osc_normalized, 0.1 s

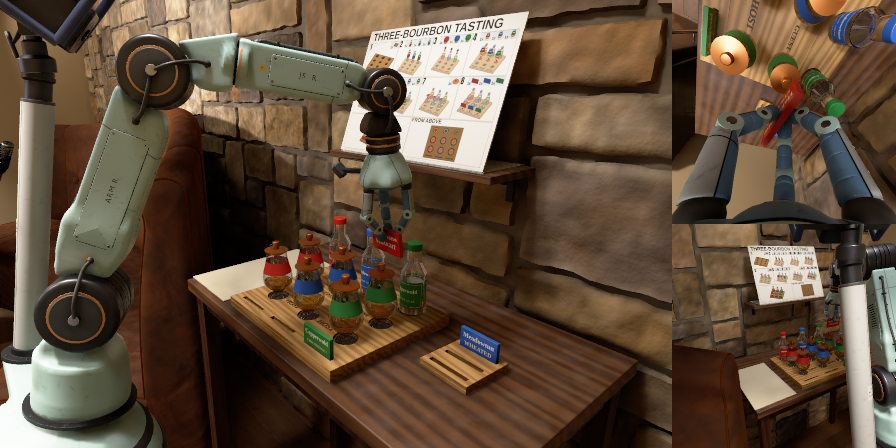R 435 -199 223, 10 -2 -100, 99 -10 10, 4, tips 0 -15 147, 5 4 146, -6 4 146. Base. Camera -148 -772 486, 60 75 -29, 78 -63 -1

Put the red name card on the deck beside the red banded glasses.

[-0.075, 0.129, 0.024, 0.003, 0.007, 0.013, 1.00, 0.000, 0.000, 0.000, 0.000, 0.000, 0.000, 0.000, 0.000, 0.000, 0.000, 0.000, 0.000]
